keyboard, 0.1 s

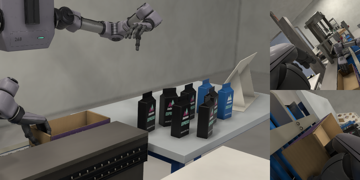R -339 526 1260, 32 94 -5, 55 -15 82, 3, tips 15 37 124, 21 56 125, 5 54 124, -11 54 121, -30 54 109. L -4 201 1751, -26 82 -51, 39 57 73, 96, tips 15 12 123, 26 -106 124, 5 -106 125, -16 -106 122, -40 -102 103. Base. Camera 1354, 1 24 97, 100 -3 0

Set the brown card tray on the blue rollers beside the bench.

R> f13 w1 x3
